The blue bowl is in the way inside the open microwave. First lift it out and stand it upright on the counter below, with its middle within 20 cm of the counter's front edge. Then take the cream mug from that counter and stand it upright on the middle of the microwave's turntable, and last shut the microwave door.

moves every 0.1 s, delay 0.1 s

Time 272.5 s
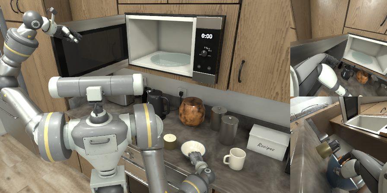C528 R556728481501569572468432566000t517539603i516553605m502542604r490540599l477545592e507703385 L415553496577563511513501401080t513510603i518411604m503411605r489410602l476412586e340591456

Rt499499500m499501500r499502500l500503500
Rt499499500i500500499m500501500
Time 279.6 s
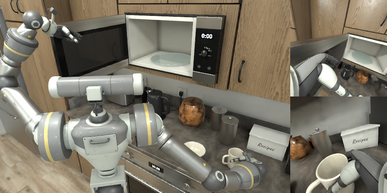C528 R619722476447555565577500563081t513486602i517590604m504583605r489581602l477580590e558678399 L415552496577563511513501401080t513510603i518411604m503411605r489410602l476412586e340591456

Rm500487500r501495501
Rt500541500i500476504m500485499r501492501
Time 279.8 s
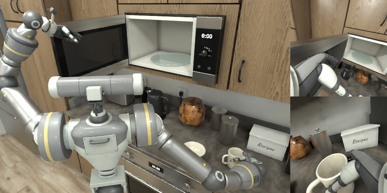C528 R619722476447555565577500563080t513494604i517588604m504583605r490581602l477581589e558678399 L415552496577563511513501401080t513510603i518411604m503411605r489410602l476412586e340591456

Rt500539500
hold
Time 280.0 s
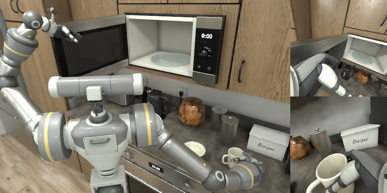C528 R619722477447555565578500563080t512492604i517587605m504582606r490580602l477581589e558678399 L415553496577563511513501401080t513510603i518411604m503411605r489410602l476412586e340591456

R499500500t501542500i500479503m500488499r500497500
Ri500480503r500499500
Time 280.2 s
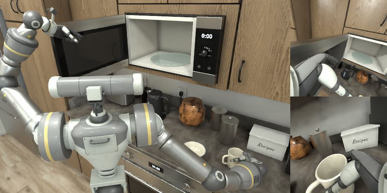C528 R619721476447555565578500563080t512492604i517586605m504581606r490579603l477581589e558678399 L415553496577563511513501401080t513510603i518411604m503411605r489410602l476412586e340591456

hold
hold
R500493500r500497500
